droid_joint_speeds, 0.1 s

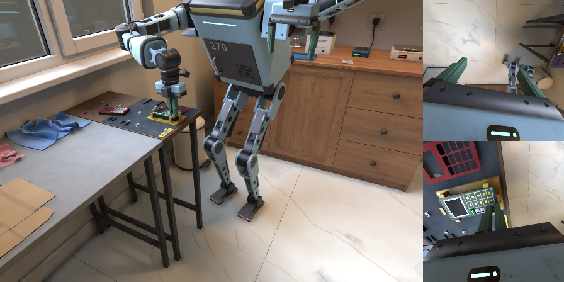R joints 109 17 -96 102 -101 83 73, 441 -19 812, 0 0 -100, -22 98 0, 8. L joints 32 117 13 117 122 -92 30, 366 415 1093, 0 0 -100, 0 -100 0, 110. Torso joints 385. Base. Camera 1106 766 1288, -64 -56 -52, -65 76 -3

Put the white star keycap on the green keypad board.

[-0.01, 0.00, -0.01, -0.05, -0.01, -0.02, -0.05, 0.93, -0.01, 0.00, 0.00, 0.00, 0.00, 0.00, 0.00, 0.00, 0.000, 0.000, 0.000, 0.00]
